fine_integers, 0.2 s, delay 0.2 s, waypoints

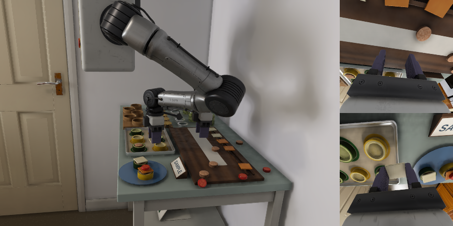R 179 -78 78, 0 -1 -100, 4 -100 1, 41. L 400 -50 77, -2 0 -100, -11 -99 0, 50. Base. Camera -38 -1059 495, 26 92 -29, 96 -26 4
17891,-7763,7800,31338,629,54,4145,40039,-4982,7717,-31335,1704,271,4957,0,0,0

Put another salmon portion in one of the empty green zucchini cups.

13998,-4054,7600,31356,1420,-35,4021,43114,-9285,7317,-31381,1698,835,4657,-26,8,0
